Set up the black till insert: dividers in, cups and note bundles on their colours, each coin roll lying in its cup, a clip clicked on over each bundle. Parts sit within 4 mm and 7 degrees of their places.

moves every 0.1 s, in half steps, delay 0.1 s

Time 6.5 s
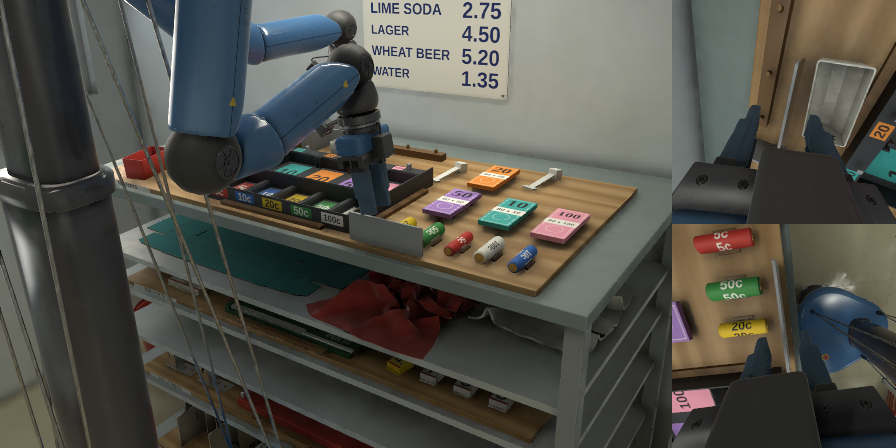C523 R512610523514599491445500417034e455567466 L508608654515597521445526421053e436544592

L481524508499498502500
L486530505
L498530499
L504530495
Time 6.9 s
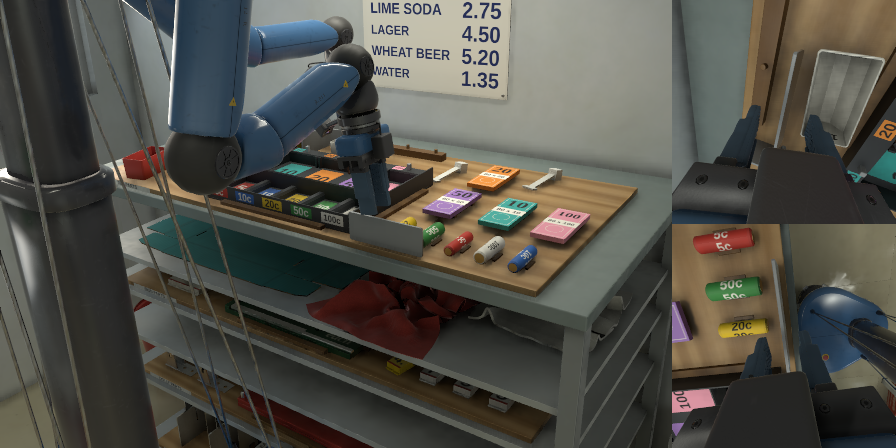C523 R512610523514599491445500417034e455567466 L506612655514597521445525420053e436544593

L506526495
L505516496
L501506498
hold
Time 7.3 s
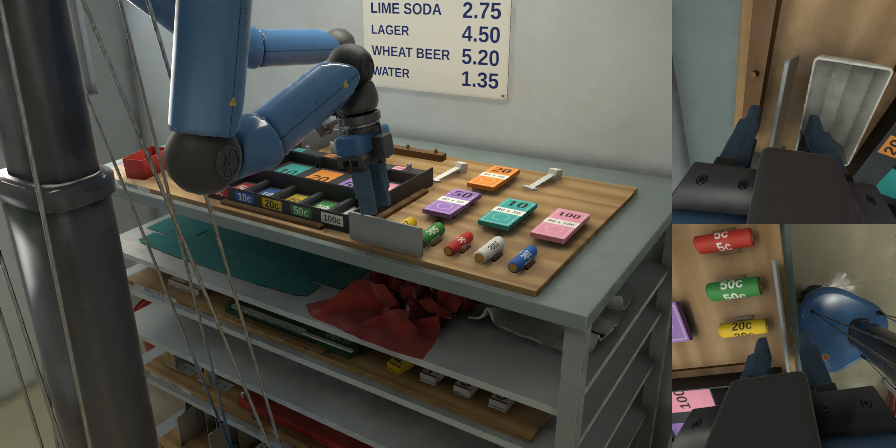C523 R512610523514599491445500417034e455567466 L507618654514597521445525420053e437543593

hold
hold
L500498500500500500460
L500500500500500500460
L500500500500500500460
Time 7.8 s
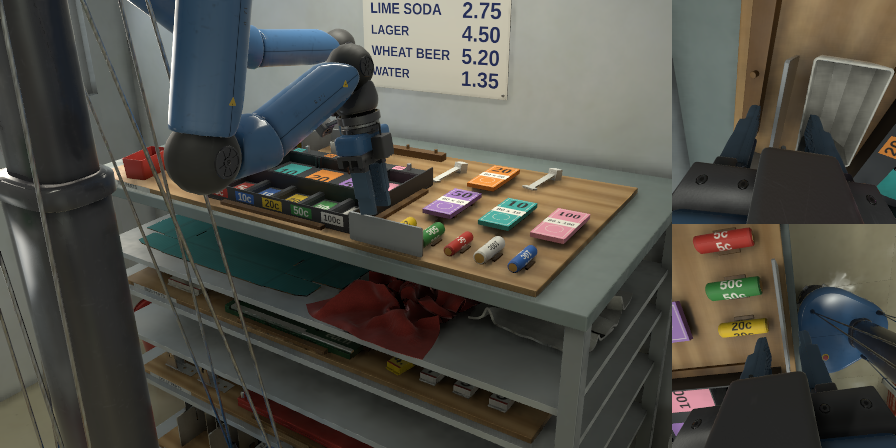C523 R512610523514599491445500417034e455567466 L506618654514597521445525420053e437543593

L500498500500500500460
L500498500500500500467
hold
hold
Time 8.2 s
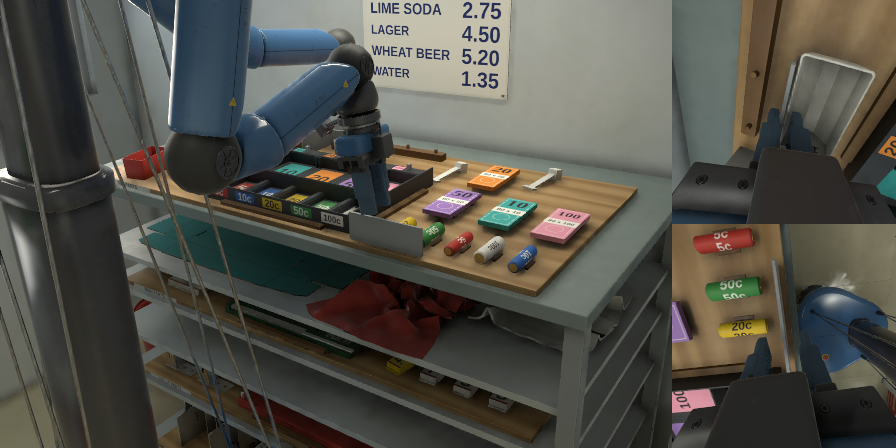C523 R512610523514599491445500417034e455567466 L506618654514597521445525420013e437543593

hold
hold
hold
L499506502
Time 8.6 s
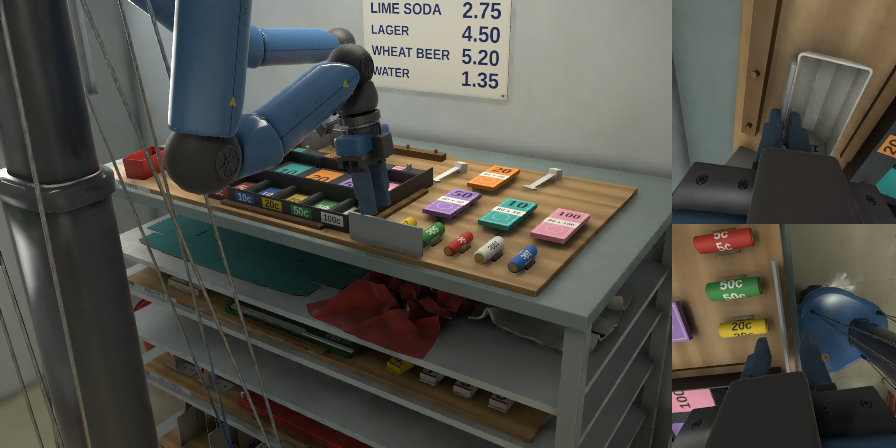C523 R512610522514599491445500417034e455567466 L506617654514597520445525420009e438542594

hold
L502510504502500497500
hold
L502510504
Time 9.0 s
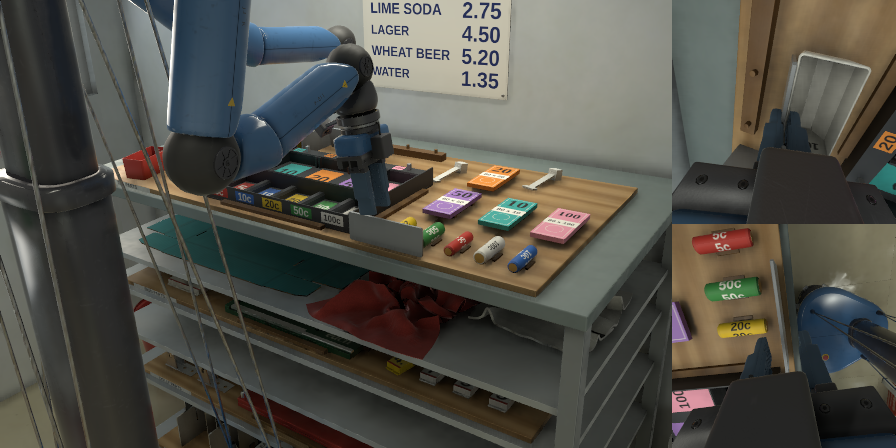C523 R512610522514599491445500417034e455567466 L506617654513597520445524420008e438542594

hold
hold
hold
hold
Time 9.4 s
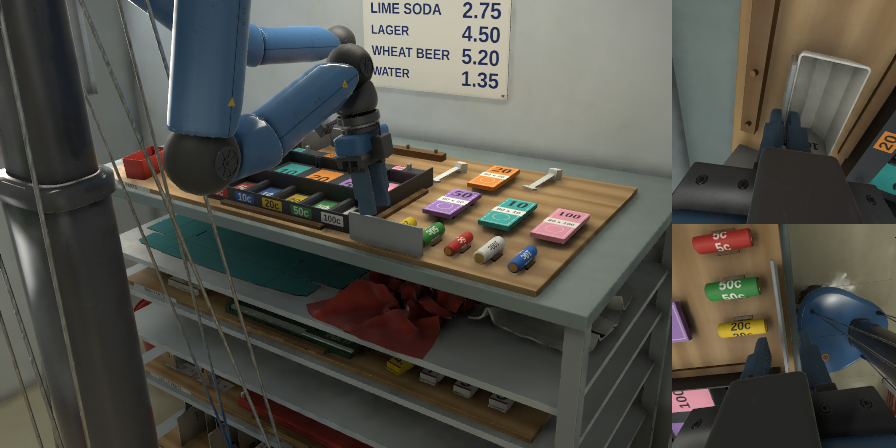C523 R512610522514599491445500417034e455567466 L506617654513597520445524420008e438542594

hold
hold
hold
hold
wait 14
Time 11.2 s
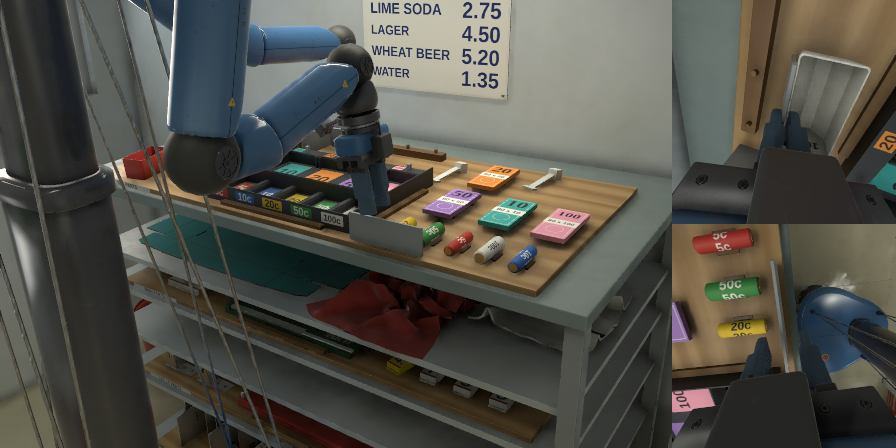C523 R512610522514599491445500417034e455567466 L506616654513597520445524420008e438542594

hold
hold
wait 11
L500508503
L500486503
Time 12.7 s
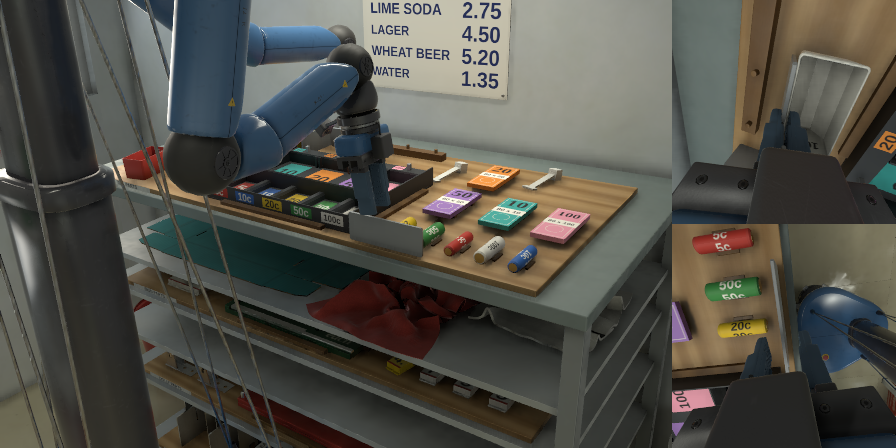C523 R512610522514599491445500417034e455567466 L506616654513597520445524420007e437542594

L500456503
L497432490
L495416476501498498500
L492440471497486500500
